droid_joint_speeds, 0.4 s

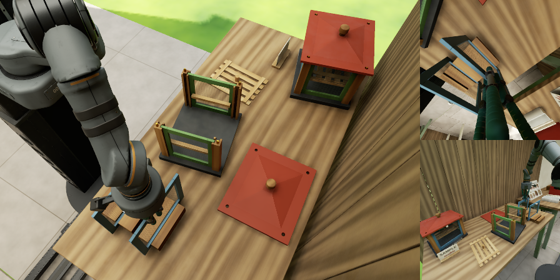R joints -22 53 44 100 -11 41 -133, 536 -148 926, 0 0 -100, 100 1 0, 14. Torso joints 831. Base. Camera 784 -265 1680, -27 43 -86, 86 51 -1

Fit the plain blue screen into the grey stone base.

[0.15, -0.21, -0.57, -0.07, -0.22, 0.76, -0.16, 1.00, 0.000, 0.000, 0.000, 0.000]
